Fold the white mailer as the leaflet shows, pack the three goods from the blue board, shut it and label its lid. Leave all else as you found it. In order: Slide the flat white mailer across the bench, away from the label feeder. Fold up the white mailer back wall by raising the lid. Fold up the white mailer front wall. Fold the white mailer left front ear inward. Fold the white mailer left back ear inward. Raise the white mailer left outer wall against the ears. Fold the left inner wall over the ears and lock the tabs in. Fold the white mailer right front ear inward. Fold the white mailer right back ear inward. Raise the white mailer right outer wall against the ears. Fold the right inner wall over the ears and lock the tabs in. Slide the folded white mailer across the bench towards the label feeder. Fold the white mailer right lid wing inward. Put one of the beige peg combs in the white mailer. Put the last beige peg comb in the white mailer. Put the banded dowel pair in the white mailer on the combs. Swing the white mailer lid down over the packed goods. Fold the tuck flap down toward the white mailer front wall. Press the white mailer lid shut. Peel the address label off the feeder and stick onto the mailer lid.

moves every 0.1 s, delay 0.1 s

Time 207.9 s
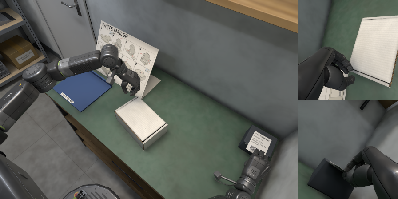C553 R618696323557547568526412539000t516542623i516555626m506544570r490541562l478540556e515682256 L478675388478597502403478501011t515466624i521441625m504440626r488440622l472438609e390640379

R498498499t501513495i503483493
R496495497t501513494i502482492m500500499l501501499
R494491494t501514494i503481492
R492487491t502515493i504480491m500500499r499500499
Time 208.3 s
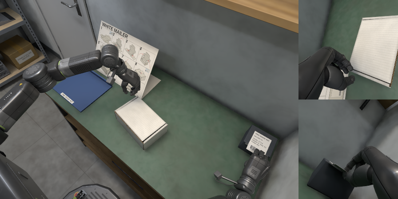C553 R618695323557547568526412539000t516543623i516555625m506544569r490541561l478540555e514683255 L478675388478597502403478501011t515466624i521441625m504440626r488440622l472438609e390640378

R490483488t502516493i504479490m500500499
R489480488t502516493i504479490m500500499l500500499
R489476489t502517493i504478490m500500499r500500499
R489472489t502518492i504477489m500500499
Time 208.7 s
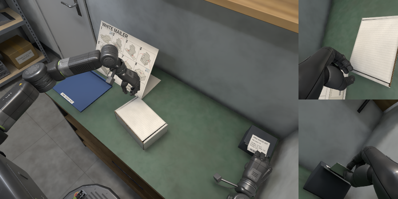C553 R615690318557547568527412539000t516544623i517553625m506544567r490541560l479540554e511690250 L478675388478597503402478501011t515466624i521441625m504440626r488440622l472438609e390640379

R490470489t502519491i504476488r500501499
R491467491t502521490i504476487m500500499r500501499
R493463493t503522490i505475487l500501499
R495470496t503523489i505474486m500501499r500500499
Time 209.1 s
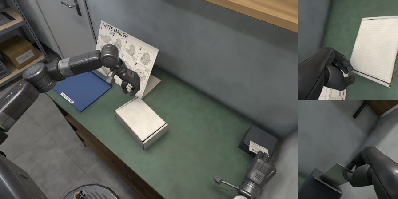C553 R612679314557547567527412539000t515544623i517553625m506544567r490542559l479540554e510694243 L478675388478597502403478501011t515466624i521441625m504440626r488440622l472438609e390640378

R497483498i505473485m500501499
R498495500t504525487i506472484r500500499
hold
Rt504526486i506470483m500500499r500501499l500500499
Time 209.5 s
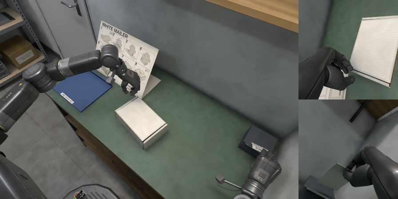C553 R611672313557547567527412539000t515544623i517553625m506545565r490542558l478541553e512692240 L478675388478597502403478501011t515466624i521441625m504440626r488440622l472438609e390640378

Rt504527486i506469482
Rt505528485i507469481m500500498r500501499
R499498500500500499500t505529484i507468480e503497493
Ri507467479r500500499e507493484
